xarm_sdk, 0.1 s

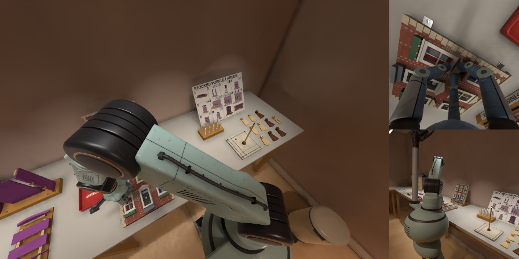R 332 396 48, 0 0 -100, 100 -1 0, 15, tips 0 -16 146, 13 8 147, -14 8 147. Base. Camera 34 173 745, 55 -31 -78, -49 -87 0
arm.set_servo_cartesian([331.7, 395.8, 47.6, 179.8, -0.2, 89.2])
arm.set_gripper_position(92)
arm.move_thumb(0.0, -15.7, 146.4)
arm.move_index(13.4, 7.9, 146.9)
arm.move_middle(-13.9, 7.5, 146.8)
base.move(0.0, 0.0, 0.0)

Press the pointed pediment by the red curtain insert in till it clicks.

arm.set_servo_cartesian([332.6, 395.5, 35.1, 180.0, -0.2, 89.2])
arm.set_gripper_position(94)
arm.move_thumb(0.0, -15.8, 146.4)
arm.move_index(12.9, 8.0, 146.8)
arm.move_middle(-13.7, 7.5, 146.8)
base.move(0.2, 0.0, 0.0)
